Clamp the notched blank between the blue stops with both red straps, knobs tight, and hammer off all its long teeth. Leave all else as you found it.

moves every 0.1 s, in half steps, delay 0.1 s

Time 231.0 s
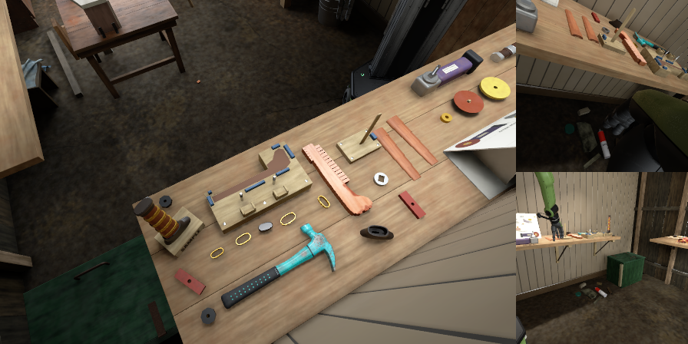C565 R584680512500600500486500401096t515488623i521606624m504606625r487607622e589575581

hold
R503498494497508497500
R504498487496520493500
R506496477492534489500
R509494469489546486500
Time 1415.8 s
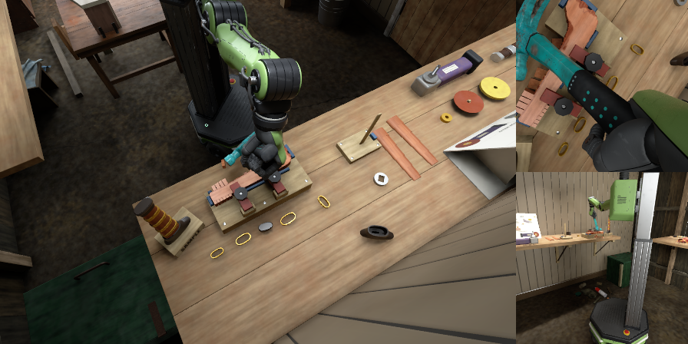C565 R492643316436555446564577503000t537566601i520536571m505537569r491533566e481615401

Rm502505483e497518498
R529480525509510489500t497507496e514508504
R592446567515524472500
R639408606521536459500e569462522
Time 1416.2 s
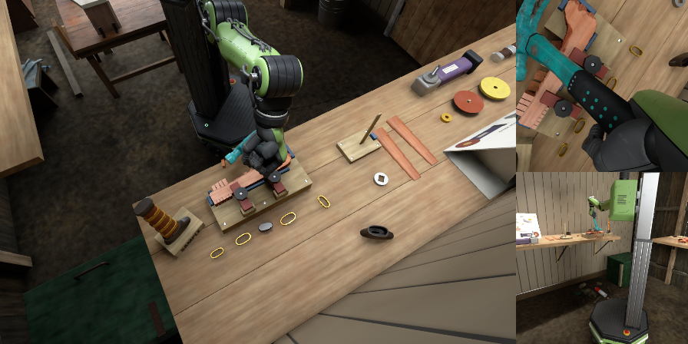C565 R496641318437559450568573501000t537566602i520536571m505537569r491533566e485614402

R645382623523540455500t497506496r498508480e575444528
R572456562514516481500
R455584436491472522500e475542491
R342676342472440560500e414598475
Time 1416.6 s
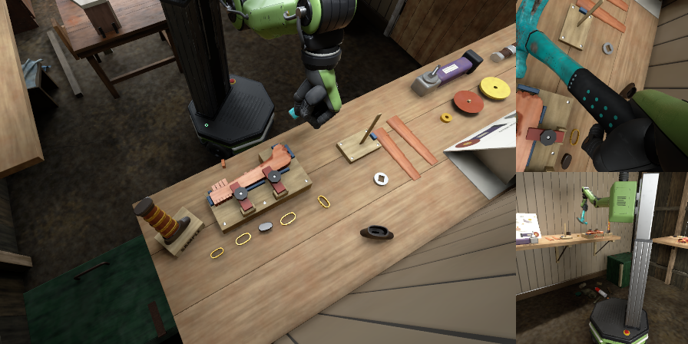C565 R519629335443574463581559494000t537566601i520536571m506537569r491533566e492611405

R265662317466432580500t497506497
R291580367476450568500
R459486498506498509500e483492494
R594426580522530462500t496508496i501506482
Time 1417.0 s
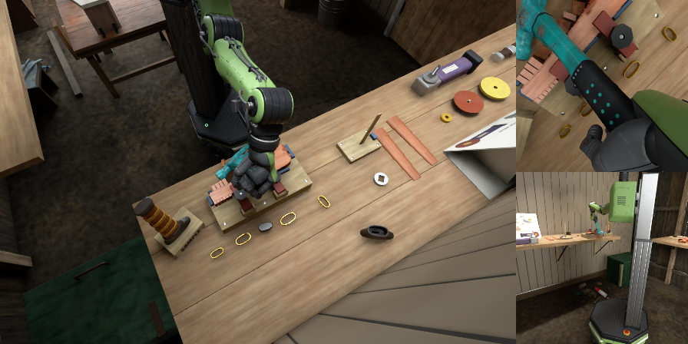C565 R479654303438536430548588503000t537564602i520536571m506537569r489533565e476621401

R599426590527532465500m501505483e548468506
R519444545516516489500t497508495
R472480515511506502500r500509481e489504495
Re492506497
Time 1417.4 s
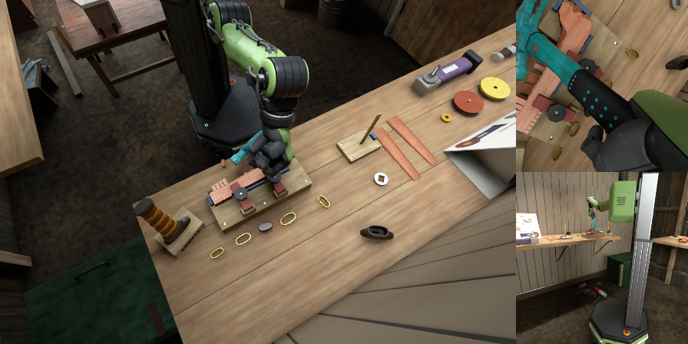C565 R494642317437556447565576503000t537564602i520536571m506537569r490533565e482614401

R491504504e497518498
Rt497508495i502507483m500505483r501509481e498514499
Re498512499
Rt497509495e498512499
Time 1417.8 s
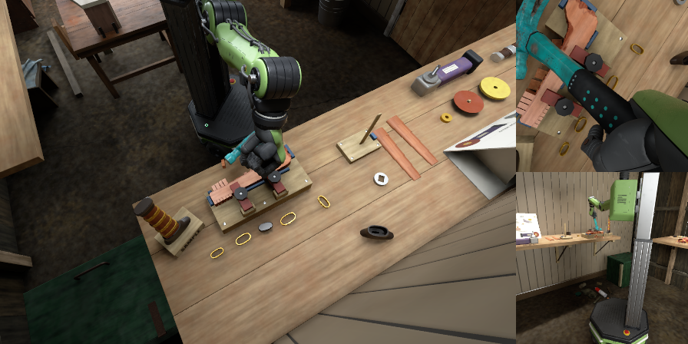C565 R492643316436555447564577502000t537565602i520536571m506537569r490533565e481615401

R511488516509504494500e507508500
R570460551514518478500e535494508
R626426588519530462500r502509481e562470518
R648396614521536459500
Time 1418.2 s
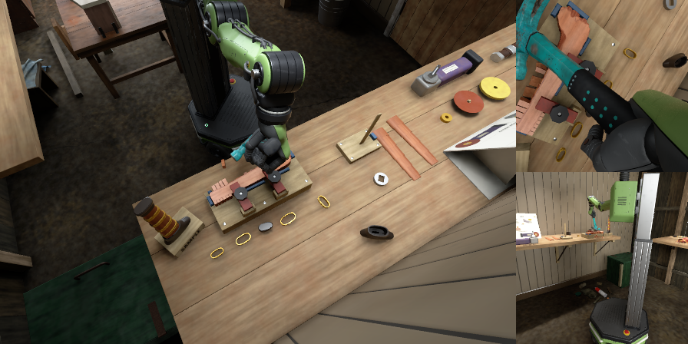C565 R497641319437560450569572501000t537565602i520536571m505537569r490533565e484616402

R602428585517524473500t497509494
R486546473495484511500i501507483e491530499
R366656364477446552500r502509481e427594478
R272668317469434580500t496509495e380602469
